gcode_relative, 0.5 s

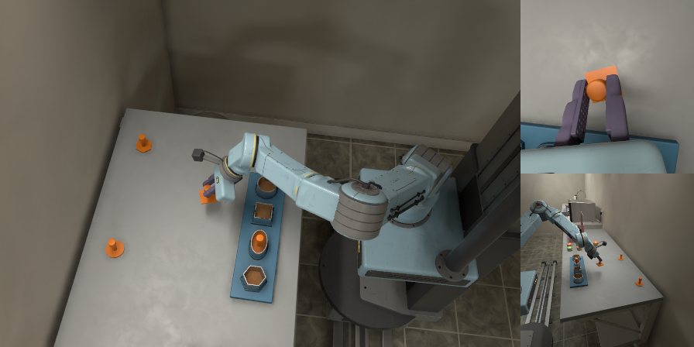R 624 74 116, 60 10 -79, 19 -98 2, 18. Base. Camera 498 733 1276, -1 -52 -85, -99 -8 6

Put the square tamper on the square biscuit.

G91 G1 X-110.4 Y10.9 Z4.9 A0.2 B-0.3 C-12.6 S8.9
